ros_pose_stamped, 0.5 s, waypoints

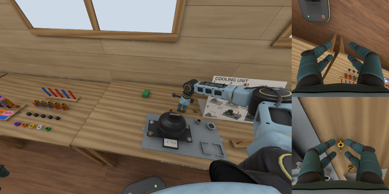R 484 -404 36, 0 1 -100, 77 -63 0, 22, tips 19 -19 131, 19 19 131, -19 19 131, -19 -19 131. L 268 407 251, 0 0 -100, 0 100 0, 40, tips 18 28 131, 19 -28 131, -19 -28 131, -19 28 131. Base. Camera 130 -23 623, 67 -20 -72, -28 -96 0
right_pose: {position: {x: 0.4844, y: -0.4042, z: 0.0364}, orientation: {x: -0.904, y: -0.428, z: -0.002, w: 0.003}}
right_gripper: {position: 0.0221}
right_thumb: {thumb_x: 0.0185, thumb_y: -0.0192, thumb_z: 0.1310}
right_index: {index_x: 0.0186, index_y: 0.0191, index_z: 0.1314}
right_middle: {middle_x: -0.0186, middle_y: 0.0191, middle_z: 0.1312}
right_ring: {ring_x: -0.0186, ring_y: -0.0188, ring_z: 0.1308}
left_pose: {position: {x: 0.2683, y: 0.4074, z: 0.2511}, orientation: {x: 0.002, y: -1.000, z: 0.001, w: 0.001}}
left_gripper: {position: 0.0398}
left_thumb: {thumb_x: 0.0184, thumb_y: 0.0282, thumb_z: 0.1308}
left_index: {index_x: 0.0186, index_y: -0.0279, index_z: 0.1310}
left_middle: {middle_x: -0.0186, middle_y: -0.0280, middle_z: 0.1309}
left_ring: {ring_x: -0.0186, ring_y: 0.0277, ring_z: 0.1311}
base: {forward: 0.0000, left: 0.0000, turn_left: 0.000}

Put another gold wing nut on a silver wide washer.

right_pose: {position: {x: 0.4848, y: -0.4037, z: 0.0217}, orientation: {x: -0.904, y: -0.428, z: -0.003, w: 0.002}}
right_gripper: {position: 0.0025}
right_thumb: {thumb_x: 0.0185, thumb_y: -0.0096, thumb_z: 0.1311}
right_index: {index_x: 0.0186, index_y: 0.0080, index_z: 0.1315}
right_middle: {middle_x: -0.0186, middle_y: 0.0098, middle_z: 0.1312}
right_ring: {ring_x: -0.0186, ring_y: -0.0115, ring_z: 0.1308}
left_pose: {position: {x: 0.2679, y: 0.4075, z: 0.2511}, orientation: {x: 0.002, y: -1.000, z: 0.001, w: 0.001}}
left_gripper: {position: 0.0403}
left_thumb: {thumb_x: 0.0184, thumb_y: 0.0283, thumb_z: 0.1308}
left_index: {index_x: 0.0186, index_y: -0.0282, index_z: 0.1310}
left_middle: {middle_x: -0.0186, middle_y: -0.0276, middle_z: 0.1311}
left_ring: {ring_x: -0.0186, ring_y: 0.0278, ring_z: 0.1311}
base: {forward: 0.0000, left: -0.0001, turn_left: 0.000}
